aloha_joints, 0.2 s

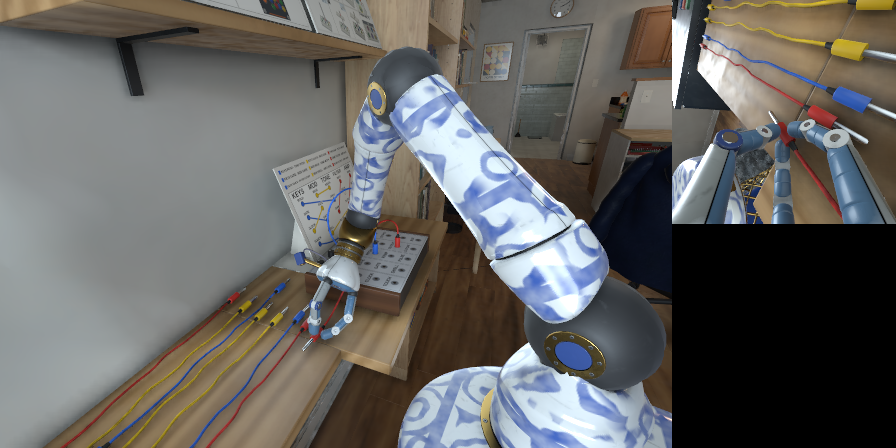R joints 14 41 -20 110 54 72 21, 443 -35 24, 0 71 -70, 1 -70 -71, 12, tips 0 -13 146, 13 6 146, -13 5 146. Torso joints 523. Base. Camera 120 356 459, 53 -76 -39, -83 -56 -4
[0.236, 0.718, -0.343, 1.921, 0.934, 1.265, 0.369, 0.08, 0.000, -0.013, 0.146, 0.013, 0.006, 0.146, -0.013, 0.005, 0.146, 0.523, 0.000, 0.000, 0.000]

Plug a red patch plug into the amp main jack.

[0.228, 0.668, -0.354, 1.925, 0.910, 1.292, 0.406, 0.00, 0.000, -0.013, 0.145, 0.009, 0.006, 0.145, -0.010, 0.006, 0.145, 0.523, 0.000, 0.000, 0.000]
